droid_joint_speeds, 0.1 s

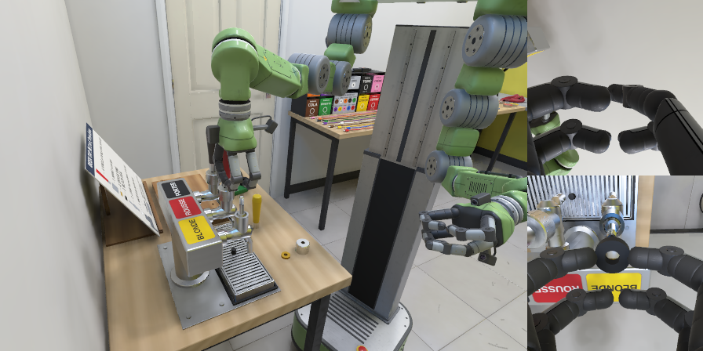R joints -12 43 44 20 129 136 68, 657 -72 303, 0 0 -100, 29 96 0, 22, tips 19 -20 130, 18 17 130, -18 10 127, -18 -9 128. L joints 40 -10 -1 121 93 -80 -151, 522 282 293, 92 -36 -16, 40 85 35, 0, tips 0 0 147, 18 -11 108, -18 -11 108, -18 11 108. Torso joints 832. Base. Camera 1010 352 605, -64 -62 -45, -71 70 4

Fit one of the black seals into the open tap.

[0.00, -0.07, -0.14, 0.12, 0.10, -0.15, 0.10, 0.95, 0.000, 0.000, 0.000, 0.000, 0.000, 0.000, 0.000, 0.000, 0.000, 0.000, 0.000, 0.000, 0.00, 0.00, 0.00, 0.00, 0.00, 0.00, 0.00, 1.00, 0.000, 0.000, 0.000, 0.000, 0.000, 0.000, 0.000, 0.000, 0.000, 0.000, 0.000, 0.000, 0.000, 0.000, 0.000, 0.00]
